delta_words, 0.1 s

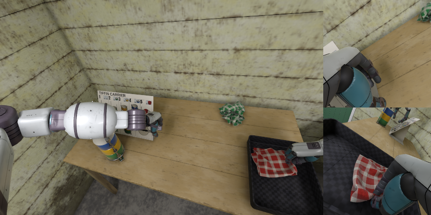R 525 822 352, -13 99 4, -94 -13 30, 0, tips 22 47 152, 25 67 154, 9 56 79. L -130 692 523, -1 100 0, -26 -1 -96, 35, tips 21 -30 153, 30 -86 155, 6 -86 154. Base. Camera 858, -11 70 71, 99 15 0

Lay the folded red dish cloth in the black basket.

R right 4 up 3 near 1 tipnear 1 tipright 2t499498499i499504499m499500508 L right 0 open 1t500500500i500500500m500500500 B500500500
